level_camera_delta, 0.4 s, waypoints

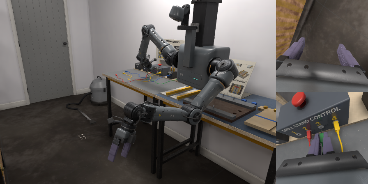R 179 469 2053, 52 61 60, 58 26 -77, 12. L -85 545 731, -32 91 -27, 45 40 80, 94. Base. Camera 527, 0 32 95, 100 0 0

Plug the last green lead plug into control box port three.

R514499510500500500488 L500500500 B500500500
